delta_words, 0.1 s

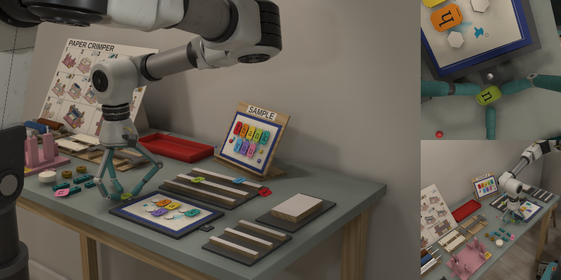R -194 526 1218, 5 100 0, -100 5 0, 32, tips 0 -23 168, 19 11 167, -20 11 167. Base. Camera 510, 0 29 96, 100 0 0

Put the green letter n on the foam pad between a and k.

R right 1 down 5 tipaway 0 open 1t500501500i500499500m500499500 B500500500
